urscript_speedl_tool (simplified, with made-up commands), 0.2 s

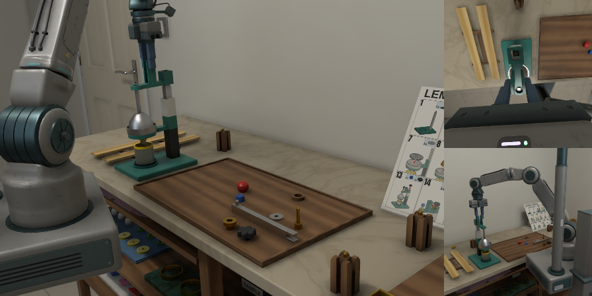R -225 169 1403, 1 100 0, 61 -1 -79, 28. Camera 486, -2 30 95, 100 6 0

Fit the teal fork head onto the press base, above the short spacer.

speedl(in_tool([0.000, -0.003, 0.027, 0.00, 0.00, 0.00]), a=5)
rq_move(211)
